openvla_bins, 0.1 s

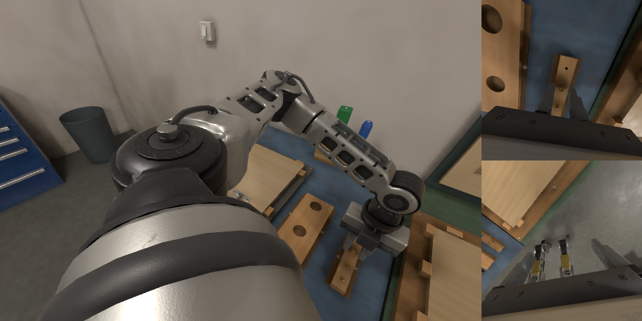R 363 287 54, 0 78 63, 31 60 -74, 110. L 281 218 473, 0 78 63, 76 41 -50, 26. Base. Head 72 39. Camera 1306, 0 -78 -63

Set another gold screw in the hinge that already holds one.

128 128 128 128 128 128 255 128 128 129 128 128 128 60 128 128 128 128 128
